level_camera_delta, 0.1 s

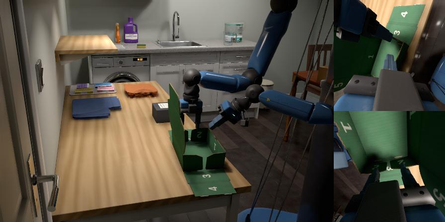R 108 539 1277, -1 100 0, -99 -1 -16, 60. L 200 514 1229, -68 70 20, 72 62 30, 0. Base. Camera 626, 0 34 94, 100 -1 0

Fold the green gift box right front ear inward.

R503507495500500500501 L507496435508471484500 B500500500
